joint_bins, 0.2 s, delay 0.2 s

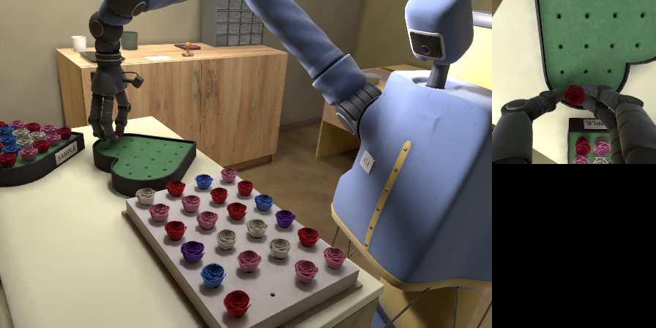R joints 140 32 -135 97 -71 39 83, 787 -285 848, 1 2 -100, 48 88 2, 33, tips 0 -29 176, 15 27 178, -15 27 178. Torso joints 305. Base. Camera 750 730 1256, -28 -85 -44, -96 28 8

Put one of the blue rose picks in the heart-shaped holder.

131 127 129 125 124 132 124 60 128 127 128 128 128 128 128 129 128 128 128 128 128
